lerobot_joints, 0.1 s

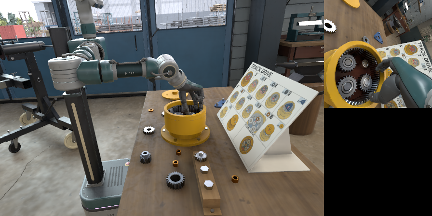R joints 93 92 -95 98 104 -50 -49, 494 -458 124, 20 -21 -96, 73 68 0, 65, tips 14 8 125, 24 85 126, 5 91 125, -10 40 66, -21 39 59. Torso joints 629. Base. Camera 293 -1157 453, 10 91 -40, 99 -13 -6
{"j1.pos": 93.2, "j2.pos": 92.2, "j3.pos": -95.2, "j4.pos": 97.6, "j5.pos": 103.7, "j6.pos": -49.8, "j7.pos": -48.7, "grip.pos": 67, "thumb_x.pos": 13.7, "thumb_y.pos": 8.5, "thumb_z.pos": 124.5, "index_x.pos": 23.7, "index_y.pos": 84.8, "index_z.pos": 125.8, "middle_x.pos": 5.2, "middle_y.pos": 91.2, "middle_z.pos": 125.3, "ring_x.pos": -9.5, "ring_y.pos": 40.3, "ring_z.pos": 65.9, "little_x.pos": -20.9, "little_y.pos": 39.3, "little_z.pos": 59.5, "t1.pos": 629.2, "forward.pos": 0.0, "left.pos": 0.0, "turn_left.pos": 0.0}

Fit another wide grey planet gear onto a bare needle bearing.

{"j1.pos": 96.3, "j2.pos": 92.3, "j3.pos": -89.7, "j4.pos": 96.9, "j5.pos": 101.8, "j6.pos": -58.9, "j7.pos": -40.9, "grip.pos": 79, "thumb_x.pos": 14.7, "thumb_y.pos": 3.5, "thumb_z.pos": 124.5, "index_x.pos": 23.6, "index_y.pos": 90.3, "index_z.pos": 125.7, "middle_x.pos": 5.2, "middle_y.pos": 96.2, "middle_z.pos": 125.2, "ring_x.pos": -9.5, "ring_y.pos": 40.3, "ring_z.pos": 65.9, "little_x.pos": -20.6, "little_y.pos": 39.3, "little_z.pos": 59.6, "t1.pos": 629.2, "forward.pos": 0.1, "left.pos": 0.0, "turn_left.pos": 0.0}
